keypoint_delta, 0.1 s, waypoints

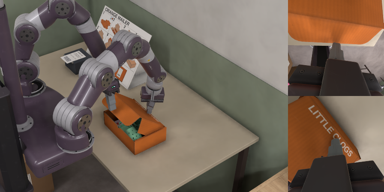R 25 1231 1552, -12 98 18, 99 11 10, 0. L -131 1161 1480, 14 97 -19, 56 -23 -79, 0. Base. Camera 1349, 0 60 80, 100 0 0

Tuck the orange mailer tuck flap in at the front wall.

R500500500500501500500501500 L506517499499500498499501498 B500500500
